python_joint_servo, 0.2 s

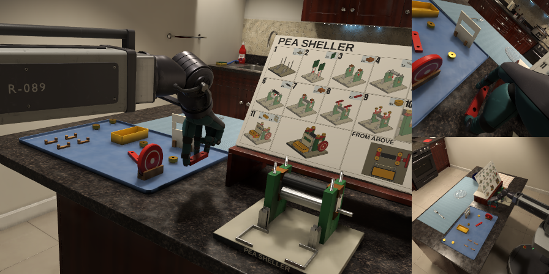R joints 2 90 22 22 -59 -31, 642 56 89, -2 7 -100, 91 41 1, 65, tips 16 9 122, 23 79 124, 6 98 122, -8 29 70, -17 29 63. Torso joints 701. Base. Camera 88 -548 381, 67 69 -29, 73 -68 7
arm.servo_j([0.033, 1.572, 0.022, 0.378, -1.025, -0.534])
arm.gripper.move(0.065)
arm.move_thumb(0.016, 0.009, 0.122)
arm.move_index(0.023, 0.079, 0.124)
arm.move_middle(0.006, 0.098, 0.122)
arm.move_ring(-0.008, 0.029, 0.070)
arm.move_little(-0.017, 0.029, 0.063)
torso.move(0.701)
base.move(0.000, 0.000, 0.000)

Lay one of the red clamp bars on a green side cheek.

arm.servo_j([0.115, 1.619, 0.032, 0.382, -1.084, -0.565])
arm.gripper.move(0.050)
arm.move_thumb(0.016, 0.027, 0.121)
arm.move_index(0.023, 0.077, 0.124)
arm.move_middle(0.007, 0.085, 0.122)
arm.move_ring(-0.008, 0.029, 0.068)
arm.move_little(-0.016, 0.030, 0.064)
